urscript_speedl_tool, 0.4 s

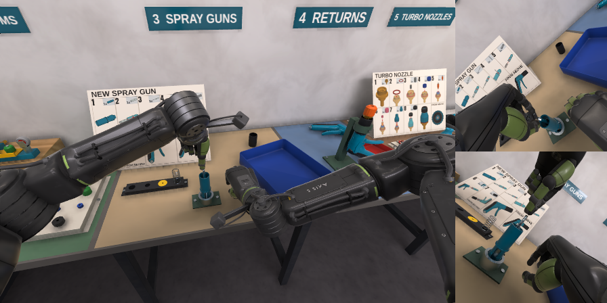R 7 445 436, -18 82 54, -27 -57 78, 4, tips 15 33 124, 16 60 125, 6 44 74, -10 40 66, -21 40 59. L -71 346 433, -1 100 1, 11 2 -99, 6, tips 15 -32 124, 15 -62 126, 7 -43 74, -10 -40 66, -21 -39 60. Base. Head -11 35. Camera 1283, 0 58 81, 100 0 0

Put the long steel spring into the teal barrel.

speedl(in_tool([0.000, 0.000, 0.000, 0.00, 0.00, 0.00]), a=5) # right
rq_move(245) # right
set_thumb([0.000, 0.000, 0.000]) # right
set_index([0.000, 0.000, 0.000]) # right
set_middle([0.000, 0.000, 0.000]) # right
set_ring([0.000, 0.000, 0.000]) # right
set_little([0.000, 0.000, 0.000]) # right
speedl(in_tool([-0.104, -0.087, -0.008, -0.02, -0.01, 0.16]), a=5) # left
rq_move(197) # left
set_thumb([0.000, 0.027, 0.001]) # left
set_index([0.001, -0.028, 0.000]) # left
set_middle([0.000, 0.000, 0.000]) # left
set_ring([0.000, 0.000, 0.000]) # left
set_little([0.000, 0.000, 0.000]) # left
set_base([0.000, 0.000, 0.000])
set_head([0.00, 0.00])
